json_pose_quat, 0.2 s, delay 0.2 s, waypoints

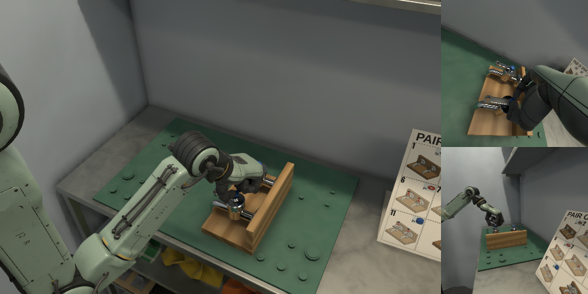R 494 -67 135, 0 0 -100, 99 -17 0, 1, tips 23 42 129, 25 70 131, 8 54 75, -14 51 67. Base. Camera 7 -443 841, 56 49 -66, 64 -77 -3
{"arm": {"position": [0.494, -0.067, 0.135], "rotation": [0.001, -0.765, -0.643, -0.002], "gripper": 0.001, "thumb": [0.023, 0.042, 0.129], "index": [0.025, 0.070, 0.131], "middle": [0.008, 0.054, 0.075], "ring": [-0.014, 0.051, 0.067]}, "base": [0.000, 0.000, 0.000]}

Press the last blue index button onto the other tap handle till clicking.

{"arm": {"position": [0.493, -0.067, 0.133], "rotation": [0.001, -0.762, -0.648, 0.002], "gripper": 0.000, "thumb": [0.022, 0.046, 0.127], "index": [0.025, 0.065, 0.129]}, "base": [0.000, 0.000, -0.001]}
